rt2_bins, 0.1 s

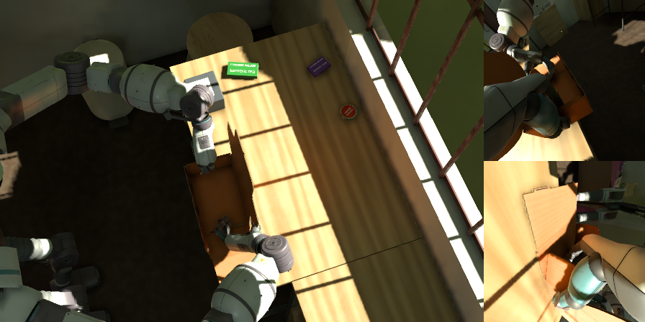R 732 -96 806, 20 83 -51, -96 7 -27, 64, tips 21 16 154, 30 100 155, 6 100 154. L 683 120 824, 1 4 -100, 4 100 4, 0, tips 24 -49 151, 26 -73 152, 9 -56 79. Base. Camera 618 -657 2644, 9 38 -92, 95 -30 -3

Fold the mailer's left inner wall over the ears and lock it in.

0 128 128 128 128 128 128 108 128 128 128 128 128 128 128 128 128 128 128 129 120 128 127 255 128 128 128 128 128 128 128 128 128 128 128 128
